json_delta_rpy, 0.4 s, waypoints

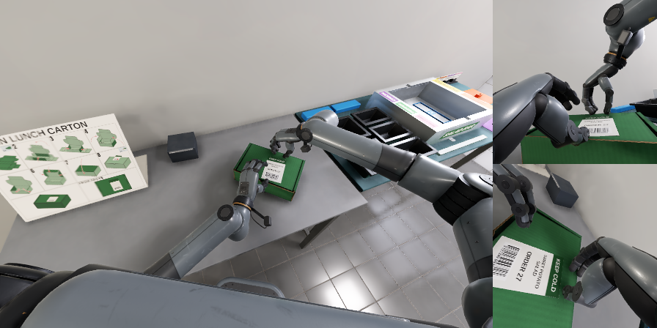R 625 -61 896, 1 1 -100, 48 88 1, 27, tips 19 26 123, 26 70 125, 6 70 124, -15 71 121. L 502 -2 912, 76 -43 -49, -63 -27 -73, 44, tips 19 -17 123, 26 -77 125, 6 -77 124, -15 -77 121. Base. Head 8 52. Camera 122 10 1445, 61 9 -79, 14 -99 0

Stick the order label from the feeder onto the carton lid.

{"right": {"position": {"x": 0.9, "y": -1.7, "z": -5.7}, "rotation": {"roll": -0.3, "pitch": 0.1, "yaw": 0.0}, "grip": 0.40, "thumb": {"thumb_x": -3.3, "thumb_y": -8.7, "thumb_z": 1.3}, "index": {"index_x": 0.0, "index_y": 2.5, "index_z": 0.5}, "middle": {"middle_x": 0.0, "middle_y": 1.2, "middle_z": 0.4}, "ring": {"ring_x": -0.4, "ring_y": -0.1, "ring_z": 0.0}}, "left": {"position": {"x": 2.2, "y": 28.0, "z": -10.4}, "rotation": {"roll": 11.0, "pitch": 1.3, "yaw": -11.8}, "grip": 0.54, "thumb": {"thumb_x": -6.2, "thumb_y": 7.0, "thumb_z": 0.1}, "index": {"index_x": -0.5, "index_y": -0.2, "index_z": 0.0}, "middle": {"middle_x": 0.0, "middle_y": 0.4, "middle_z": -0.1}, "ring": {"ring_x": -0.3, "ring_y": 0.0, "ring_z": 0.0}}}
